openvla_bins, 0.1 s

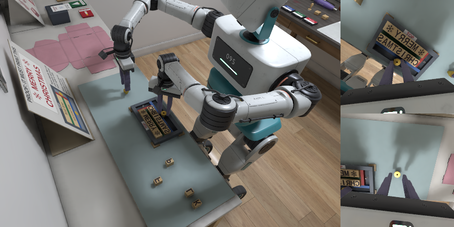R -205 -131 1105, -7 65 75, -45 -70 56, 38. L -26 -10 1039, -7 65 75, -96 -24 13, 25. Base. Camera 1626, 7 -65 -75

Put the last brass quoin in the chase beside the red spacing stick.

128 128 128 128 128 128 75 129 128 128 125 151 154 39 128 128 128
